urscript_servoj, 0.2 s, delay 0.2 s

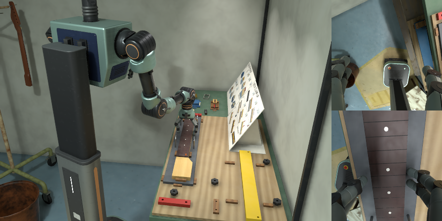R joints 13 -1 75 -2 -88 66, 489 -229 62, 0 -1 -100, 41 -91 1, 71, tips 0 -45 145, 12 44 146, -12 44 147. L joints 38 -7 76 -6 -114 92, 593 183 277, 0 0 -100, 0 -100 0, 126, tips 0 75 145, 12 -74 147, -12 -74 147. Torso joints 890. Base. Camera -903 -993 936, 76 49 -42, 54 -84 0
servoj([0.2282, -0.0253, 1.3089, -0.0349, -1.5346, 1.1545]) # right
rq_move(110) # right
set_thumb([0.000, -0.045, 0.145]) # right
set_index([0.012, 0.044, 0.146]) # right
set_middle([-0.012, 0.044, 0.147]) # right
servoj([0.6676, -0.1300, 1.3204, -0.1118, -1.9874, 1.6041]) # left
rq_move(0) # left
set_thumb([0.000, 0.075, 0.145]) # left
set_index([0.012, -0.074, 0.147]) # left
set_middle([-0.012, -0.074, 0.147]) # left
set_torso([0.890])
set_base([0.000, 0.000, 0.0000])

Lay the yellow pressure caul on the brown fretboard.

servoj([0.2209, -0.0232, 1.4168, -0.0245, -1.6356, 1.1510]) # right
set_thumb([0.000, -0.046, 0.145]) # right
set_middle([-0.012, 0.043, 0.147]) # right
set_base([0.000, 0.000, -0.0004])
